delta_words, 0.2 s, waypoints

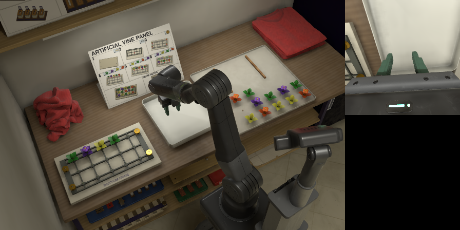R -72 1410 1120, 0 100 0, 89 0 45, 44. Base. Camera 1520, -4 79 61, 100 5 0

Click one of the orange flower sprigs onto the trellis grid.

R right 136 down 13 away 57 tipaway 0 B500500500
